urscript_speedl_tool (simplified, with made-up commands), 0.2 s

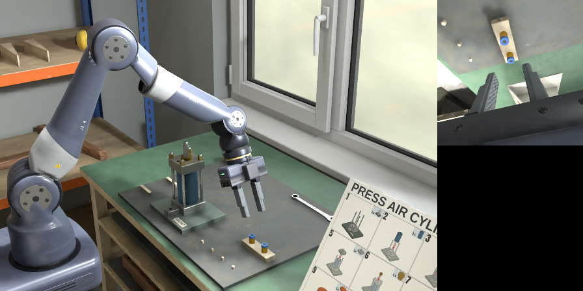R 70 702 1204, 25 91 -34, 80 0 59, 38. Base. Camera 826, -1 40 92, 100 2 0

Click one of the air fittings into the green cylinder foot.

speedl(in_tool([0.038, -0.003, 0.090, 0.00, 0.00, 0.00]), a=5)
rq_move(167)
set_base([0.000, 0.000, 0.00])
